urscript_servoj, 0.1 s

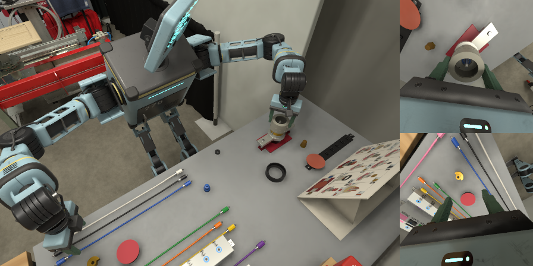R joints 148 62 -105 74 -80 103 -53, 536 -503 182, 0 0 -100, -90 44 0, 70. L joints 137 55 -96 95 100 -96 161, 534 336 127, 0 0 -100, -85 -53 0, 71. Torso joints 357. Base. Camera 921 -314 884, -54 34 -77, 57 82 -4
servoj([2.5893, 1.0794, -1.8318, 1.2861, -1.4021, 1.7954, -0.9183]) # right
rq_move(93) # right
servoj([2.3897, 0.9603, -1.6778, 1.6515, 1.7405, -1.6819, 2.8161]) # left
rq_move(90) # left
set_torso([0.357])
set_base([0.000, 0.000, 0.0000])

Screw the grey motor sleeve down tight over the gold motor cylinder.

servoj([2.3859, 0.9632, -1.6790, 1.6536, 1.7385, -1.6783, 2.8155]) # left
rq_move(113) # left
